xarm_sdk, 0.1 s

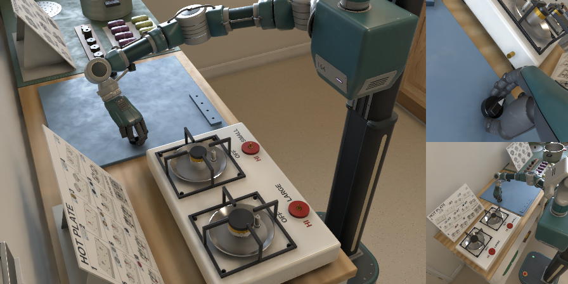R 594 -243 888, -1 0 -100, -37 93 0, 37, tips 15 21 124, 24 72 125, 6 73 125, -10 40 66, -21 39 60. Base. Camera 826 826 1767, -32 -69 -65, -90 43 -2
arm.set_servo_cartesian([594.0, -242.7, 888.2, 179.9, -0.4, -158.2])
arm.set_gripper_position(325)
arm.move_thumb(15.2, 21.1, 124.5)
arm.move_index(23.7, 72.5, 125.4)
arm.move_middle(6.2, 72.9, 125.0)
arm.move_ring(-9.8, 40.2, 66.5)
arm.move_little(-20.9, 38.8, 59.5)
base.move(0.0, 0.0, 0.0)

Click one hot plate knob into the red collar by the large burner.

arm.set_servo_cartesian([594.2, -242.5, 888.3, 179.9, -0.4, -158.2])
arm.set_gripper_position(255)
arm.move_thumb(15.2, 25.0, 124.5)
arm.move_index(23.7, 67.4, 125.5)
arm.move_middle(6.2, 68.4, 125.0)
arm.move_ring(-9.9, 40.2, 65.9)
arm.move_little(-21.5, 39.2, 59.4)
